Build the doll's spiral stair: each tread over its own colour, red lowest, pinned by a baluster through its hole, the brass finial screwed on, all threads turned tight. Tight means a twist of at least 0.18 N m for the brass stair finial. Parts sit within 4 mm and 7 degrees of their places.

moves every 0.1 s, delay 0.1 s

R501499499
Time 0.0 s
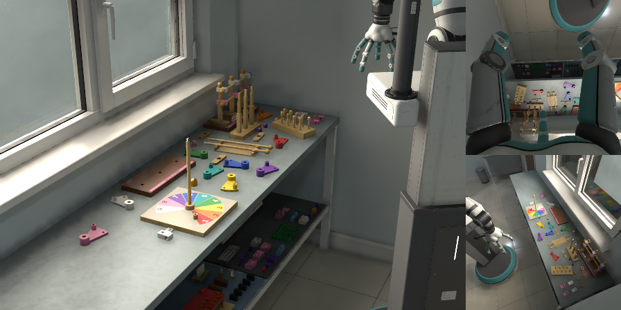C524 R630677846500600500401500488158t500410647i585472647m553573647r447573647l415472647e651549770

B502499502
B506498509
B512496517
B519495526
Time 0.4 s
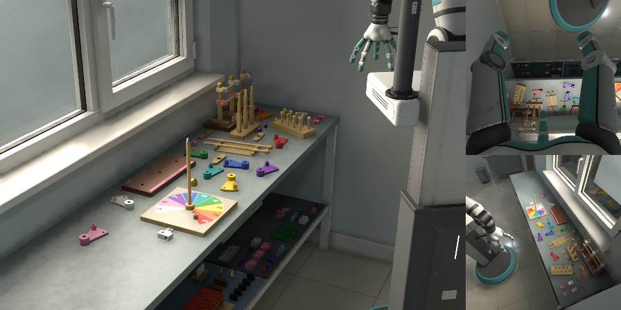C524 R627677847500600500401500486158t500410647i585472647m553573647r447573647l415472647e650550773

B525493534
R501500501 B530491542
B535490549
B539490555
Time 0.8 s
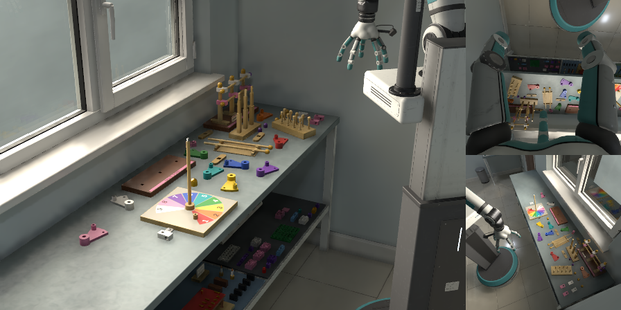C524 R614677855500600500404500474158t500410647i585472647m553573647r447573647l415472647e646550784

B543489560
B547488565
B550487570
B552487573
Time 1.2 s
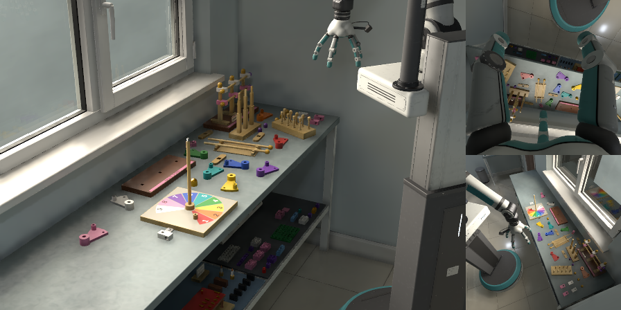C524 R591677864500600500411500455158t500410647i585472647m553573647r447573647l415472647e636550801

B553486574
B553486575
B553487575
B553487573
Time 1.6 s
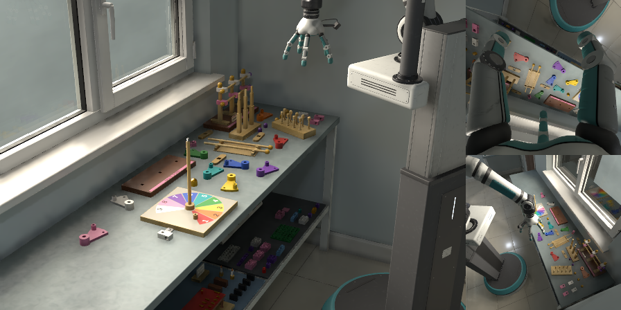C524 R563677869500600500423500436158t500410647i585472647m553573647r447573647l415472647e621550817

B552487571
B549487568
B546488564
B542489559
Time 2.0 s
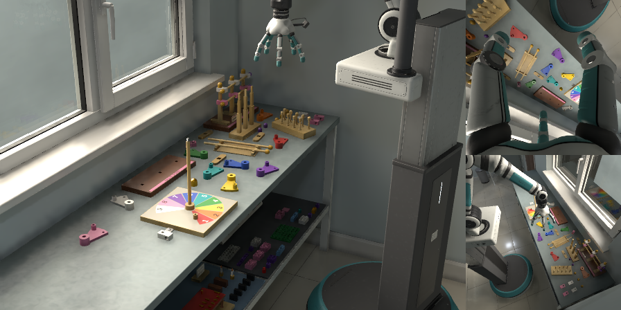C524 R539677868500600500436500423158t500410647i585472647m553573647r447573647l415472647e609550826

B538490554
B533491547
B527492539
B522494531
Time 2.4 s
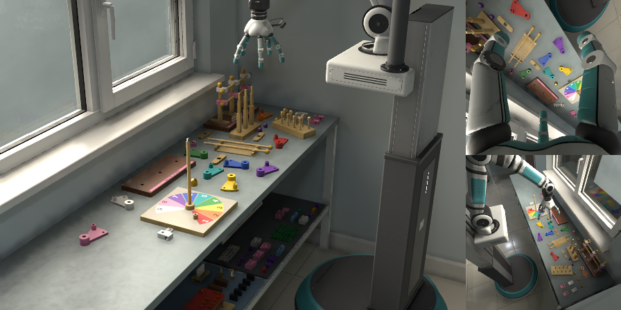C524 R518677863500600500450500413158t500410647i585472647m553573647r447573647l415472647e592549834

B516495524
B511497515
B505498507
hold
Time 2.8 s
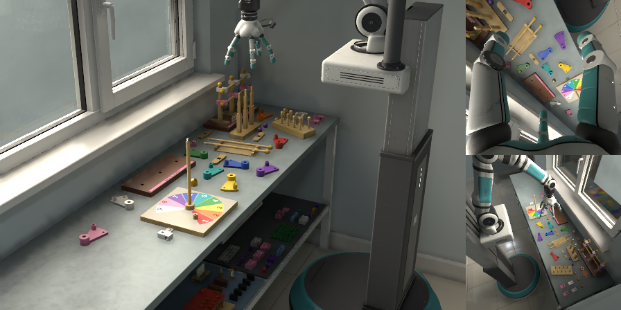C524 R512677860500600500455500411158t500410647i585472647m553573647r447573647l415472647e587549836

hold
hold
hold
R503506504500502500500t500501500i499501500m499499500r501499500l501500500
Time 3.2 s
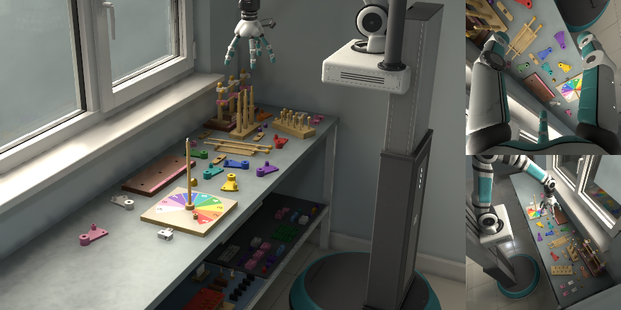C524 R513677860500600500455500411158t500410647i585472647m553573647r447573647l415472647e587549836

R507513507500505500500t500505500i495502500m497496500r503496500l505502500
R513523512500509500500t500508500i492502500m495494500r505494500l508503500
R517530517500513500500t500510500i491503500m494492500r506492500l509503500
R519531520500515501500t500510500i491503500m494492500r506492500l509503500
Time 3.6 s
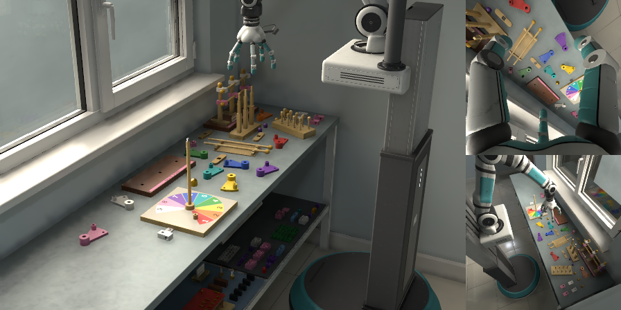C524 R517687865501600500443500418147t500419647i577475647m548566647r452566647l423475647e583552839

R519530520500516501500t500507500i491503500m494492500r506492500l509503500
R519529519500517500500t500506500i490503500m494492500r506492500l510503500
R518529519500518500500t500505500i490503500m494491500r506491500l510503500
R517530518501517500500t500506500i490503500m494491500r506491500l510503500
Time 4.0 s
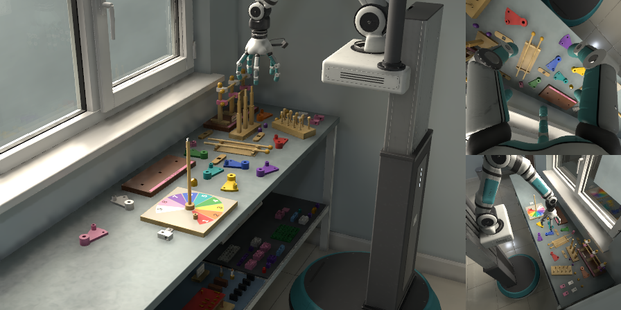C524 R524700874500600499424500435123t500428647i565479647m540556647r460556647l435479647e578556847

R517531518501517500500t500507500i490503500m494491500r506491500l510503500
R517532517500517500500t500508500i490503500m494491500r506491500l511503500
R518533518500517500500t500508500i489504500m493491500r507491500l511504500
R518530518501516500500t500508500i489504500m493491500r507491500l511504500
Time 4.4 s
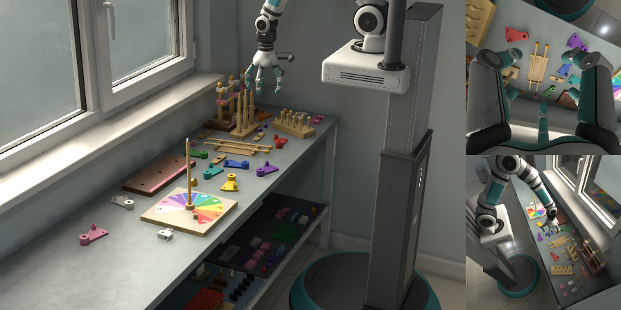C524 R531715881500600499410500457100t500437647i553483647m533545647r467545647l447483647e572563856

R517526518501515501500t500508500i489504500m493491500r507491500l511504500
R516519516500512501500t500508500i489504500m493490500r507490500l511503500
R514512514500509500500t500509500i489503500m493491500r507491500l511503500
R510505511501506500500t500510500i494502500m497495500r503495500l506502500
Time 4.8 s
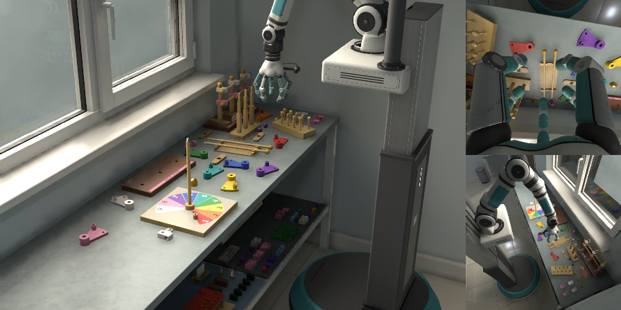C524 R538724888500600499403500474074t500448647i540487647m524534647r476534647l460487647e570568864

R507501507501504500500t500511500i495501500m498497500r502497500l504502500
Rt500511500
Rt500504499i493502498m496494498r504494498l507502498
Rt500511496i483506494m489485494r511485494l517505494
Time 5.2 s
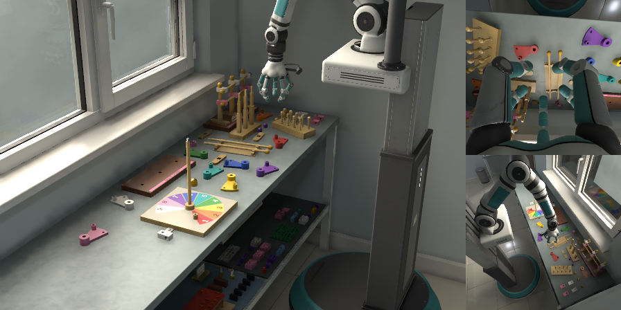C524 R539725890500600500402500478060t500460647i535488647m522530647r478530647l465489647e571568865

Rt500502500i500500499m500499500r500499500l501500500
Rt500501501i506498502m503505502r497505502l494498502
hold
R502499500m503504501
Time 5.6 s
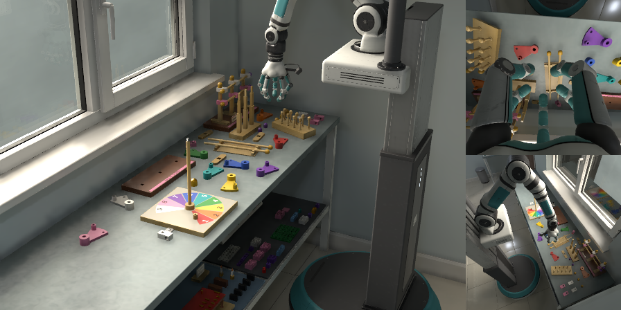C524 R539725890500600500402500478056t500463647i534489646m521529647r479529647l466489647e571568865

hold
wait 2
R501500500
R501505500e500506500
R501512500e500513500
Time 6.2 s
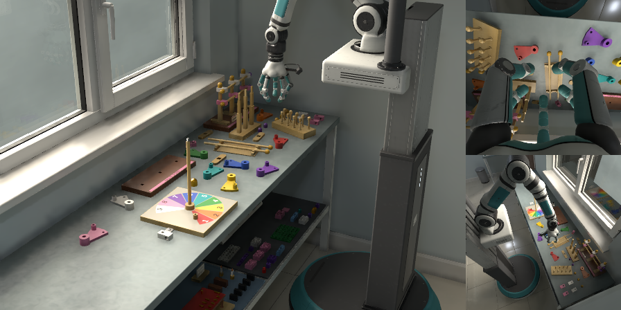C524 R540725890500600500402500478059t500463647i535488647m522530647r478530647l464488647e571569865

R501518500e500519501
R501522500e498522502
R501524500e497524503
R501522500e499522502
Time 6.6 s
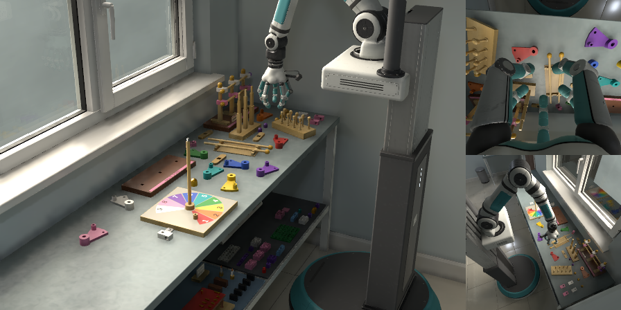C524 R540734890500600500402500478059t500463647i535488647m522530647r478530647l464488647e570579866

R501519500e500520500
R501517500e501519499
R501517500e501519500
R501519500e500520500
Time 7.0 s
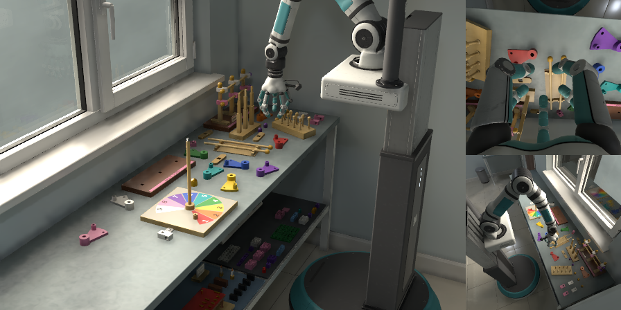C524 R540743890500600500402500478059t500463647i535488647m522530647r478530647l464488647e570587865

R501519500e500521500
R501520500e500521501
R501519500e500520500
R501519500e500521501
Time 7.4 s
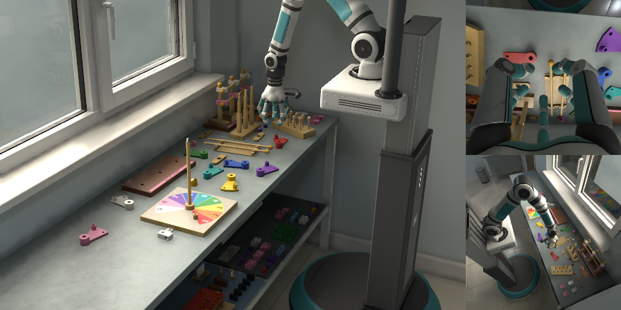C524 R540752890500600500402500478059t500463647i535488647m522530647r478530647l464488647e570596866

R501519500e500520500
R501518500e501520500
R501515500e503517498
R501509500e503512498
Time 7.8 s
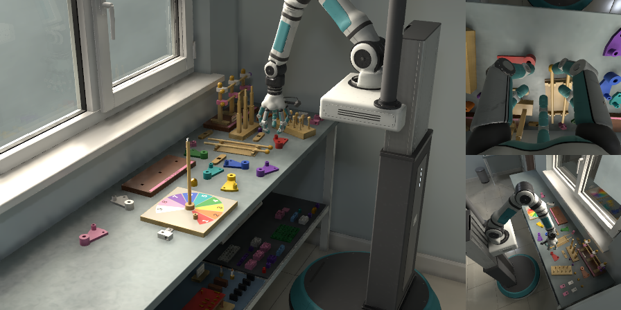C524 R540760890500600500402500478059t500463647i535488647m522530647r478530647l464488647e571605865

hold
hold
hold
hold
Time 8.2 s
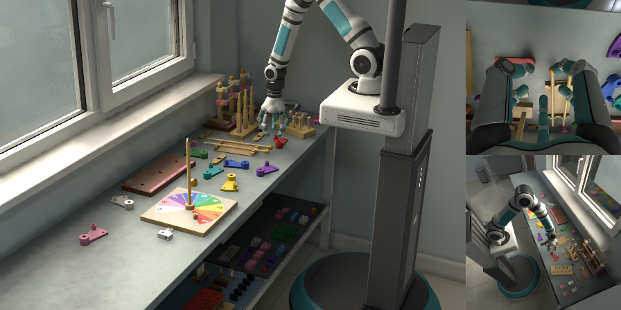C524 R540762890500600500402500478059t500463647i535488647m522530647r478530647l464488647e571606865

hold
R504502503500503500500
R508505507500506500500
R511508511499509500500
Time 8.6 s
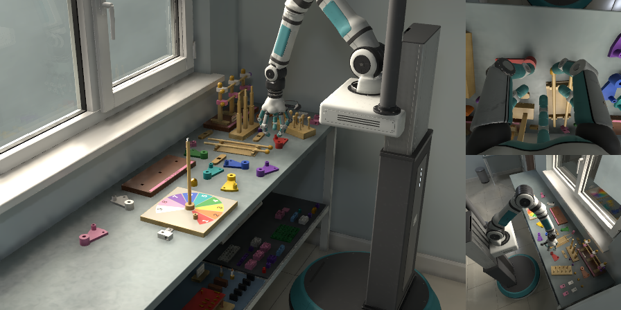C524 R541763892500600500402500482059t500463647i535488647m522530647r478530647l464488647e571606866

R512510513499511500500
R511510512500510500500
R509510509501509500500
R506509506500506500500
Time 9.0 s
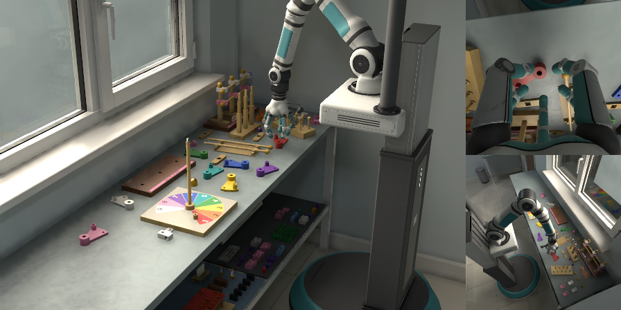C524 R545768897500600500400500497059t500463647i535488647m522530647r478530647l464488647e572610872

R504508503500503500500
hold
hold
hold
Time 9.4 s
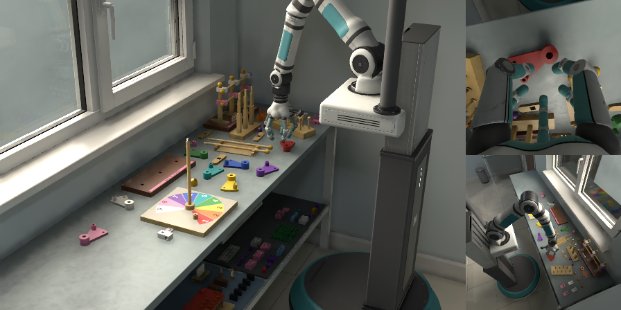C524 R546770897500600500400500500059t500463647i535488647m522530647r478530647l464488647e571611873

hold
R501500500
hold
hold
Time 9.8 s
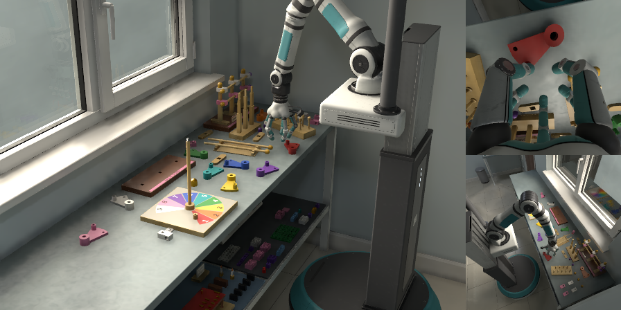C524 R546770897500600500400500500059t500463647i535488647m522530647r478530647l464488647e571612873

hold
R504494496
R508489491500499501500
R515490483500496501500
R520494476500493500500
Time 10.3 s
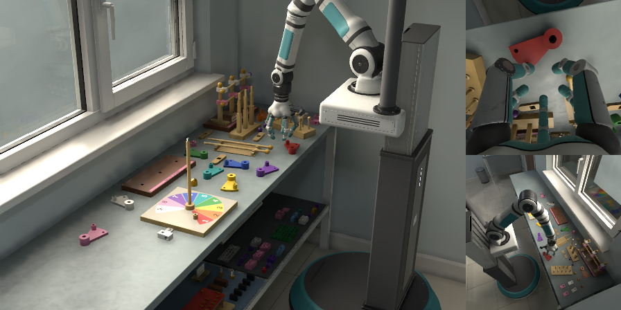C524 R548767895499600500400499499059t500463647i535488647m522530647r478530647l464488647e574608871

R520500477500494500500
R517505482500497500500
R512508489500499500500
R506507495
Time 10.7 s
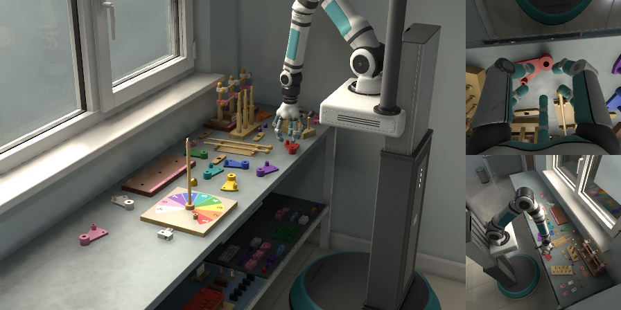C524 R556768886500600500400500491059t500463647i535488647m522530647r478530647l464488647e574607870

R502504499
hold
hold
hold
R504503497500499500500t500504500i496501500m497497500r502496500l504501500
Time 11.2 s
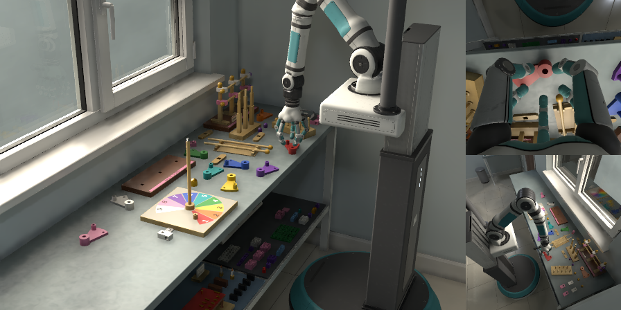C524 R557770885500600500400500491059t500463647i535488647m522530647r478530647l464488647e573608870

R507508494500498500500t500507500i493503500m495494500r504493500l507503500
R507514494t500510500i490503500m494492500r506491500l510503500
R505517496500499500500t500511500i489504500m493491500r507491500l511504500
R502515498t500511500i489504500m493490500r507491500l511504500
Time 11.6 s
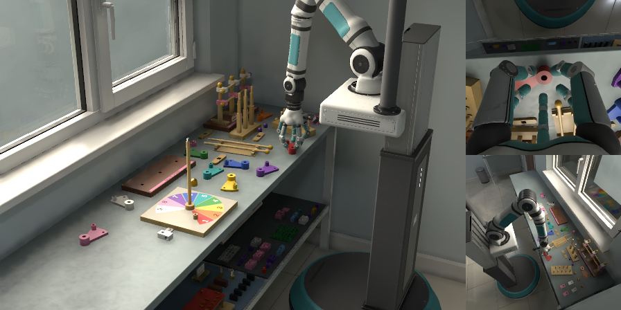C524 R559774883500600500401500490042t500471647i528491647m517524647r483523647l472491647e570612873

R501510499t500511499i491503499m493490499r504495499l511504499
R501505500t500505500i494502499m497495499r504495499l506502499
Rt500502499i497501498m497496498r503496498l503501498
Rt500505497i492502496m494492495r505492496l507502496
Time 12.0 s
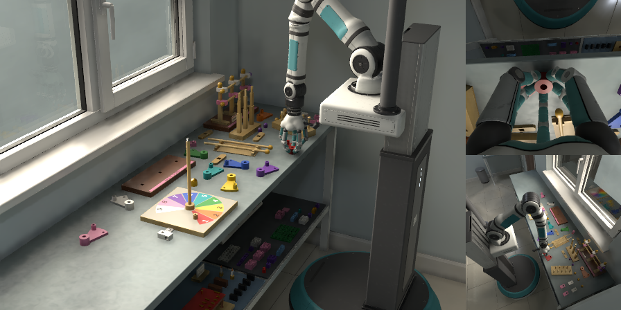C524 R559778883500600500401500489028t500479648i520494647m513519648r487518647l480494648e569614874

Rt500508495i488503493m491488492r508489493l512504493
Rt500509495i487504493m491488492r508488493l513504493
R501499500i488504494l512505494
R501492499r508489494
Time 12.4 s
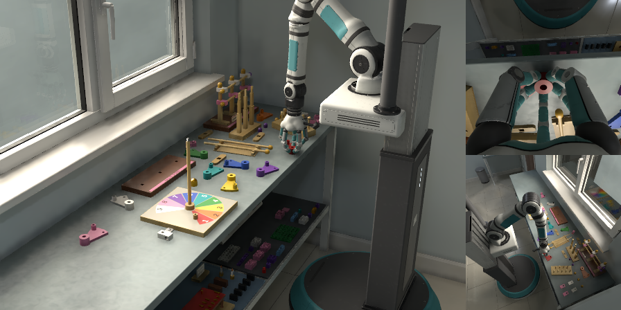C524 R559778883500600500401500489026t500480646i519494646m513518647r488517647l481493646e569615874

R499483497500502500500
R492474489500504500500
R485468479500506500500
R479466471500508500500
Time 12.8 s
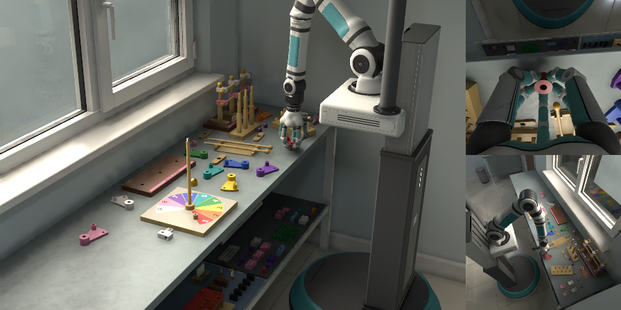C524 R557770880500600500400500493026t500480646i519494646m513518647r488517647l480493647e571606865

R476468466500510500500
R473470464500512500500
R473472463499514500500
R473473463499516500500
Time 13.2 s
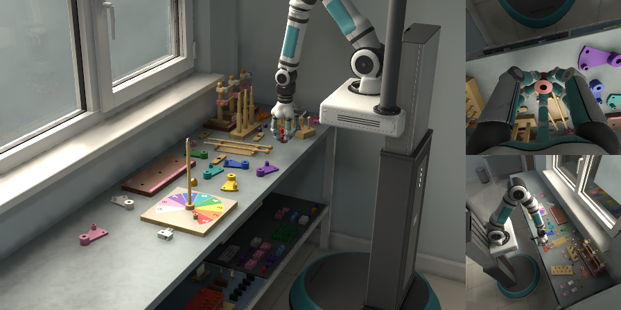C524 R545756865500600501400500509026t500480646i519494646m513518647r488517647l480493647e574596848

R473473464499517500500
R474475466499517500500
R475478467499518501500
R477480469499519501500i488503495l511506494
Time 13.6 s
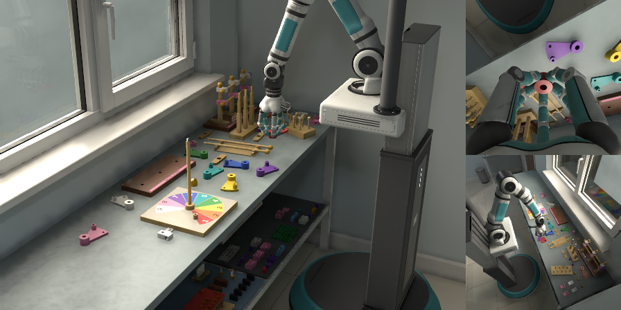C524 R534745849501600501406500534026t500480646i519494646m513518647r488517647l480493647e578591836

R479480471499518500500
R480481473499518500500
R480482474500518500500
R481484474500518500500
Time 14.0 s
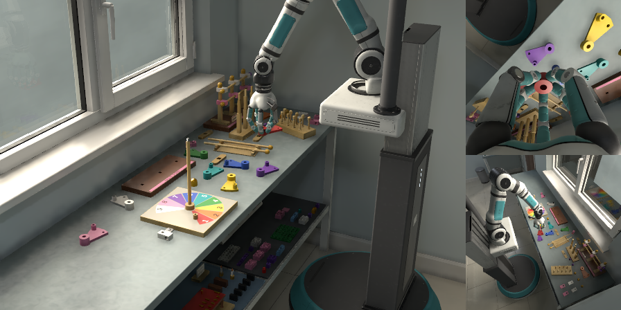C524 R524737836500600500419500559026t500480646i519494647m513518647r488517647l480493647e580589829

R482484475499518501500
R482484476499518501500
R482484476500518500500
R483485476500518500500
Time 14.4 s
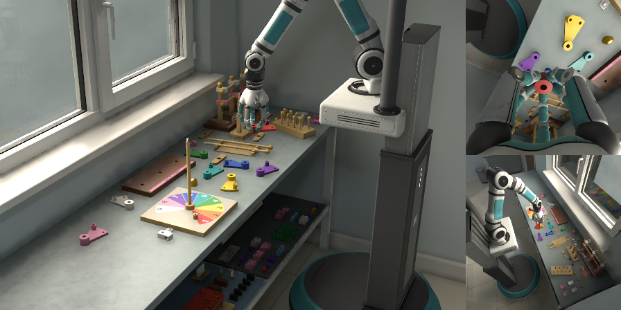C524 R515730825500600500438500579026t500480646i519494647m513518647r488517647l480493647e580589825

R483485477499518500500
R483485477499518500500
R483486477500518500500
R484486477500518501500
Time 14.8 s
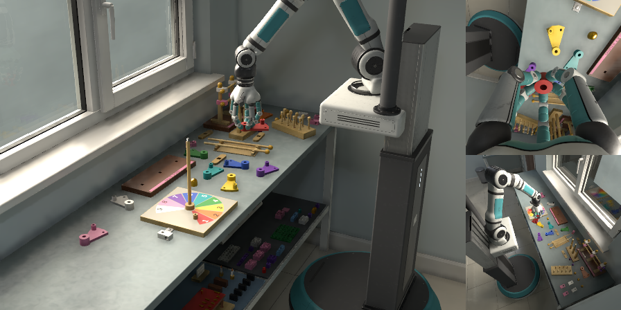C524 R507724815501600500462500593026t500480646i519494647m513518647r488517647l480493647e579590821

R484486477500518501500
R483486477499518500500
R483486477499518500500
R483486476500518500500
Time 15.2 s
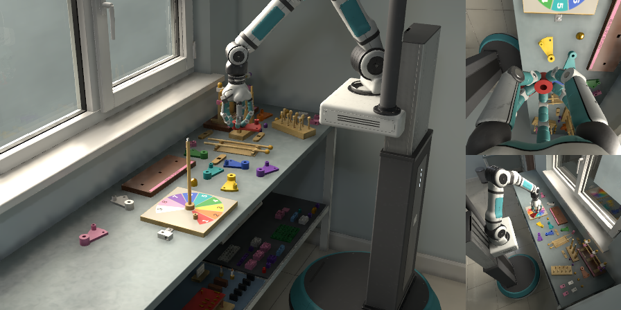C524 R499719804500600500489500599026t500480646i519494647m513518647r488517647l480493647e577591818

R483486476500518500500m490489493r509490493l511507494
R482486476500518501500
R482486475500518501500
R482485474500518500500
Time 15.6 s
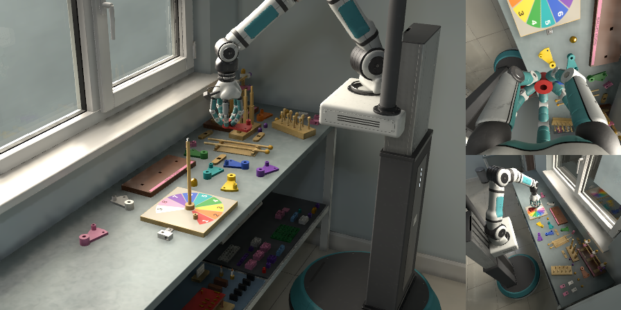C524 R491713793500600501516499599026t500480646i519494647m513518647r488517647l480494647e573594813

R481486474499518500500
R480486473499518501500
R479485471500518500500
R478485470500518500500
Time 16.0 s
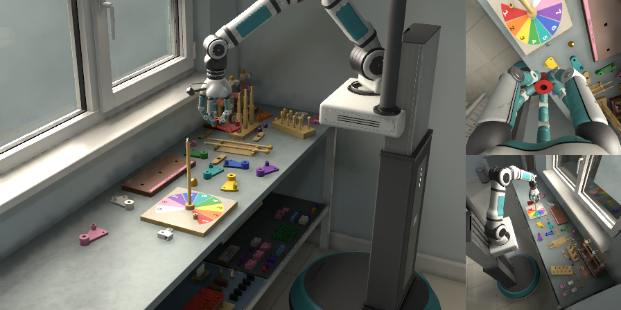C524 R482707781500600500543500590026t500480646i519494647m513518647r488517647l480494647e568599808

R476486468500517501500
R475487467500517501500
R476488467499516500500
R479492471499512500500
